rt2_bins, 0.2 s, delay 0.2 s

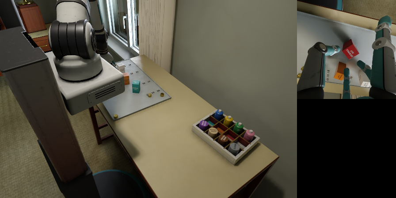R 331 395 117, 0 -1 -100, 75 66 0, 64, tips 0 -40 146, 107 -35 135, 23 32 146, -23 33 146, -113 -37 129. Base. Camera -123 -594 799, 48 60 -64, 78 -62 0

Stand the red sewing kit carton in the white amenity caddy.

0 128 128 125 128 128 128 152 128 128 128 128 128 128 128 128 128 128 128 128 128 128 128 128 128 128
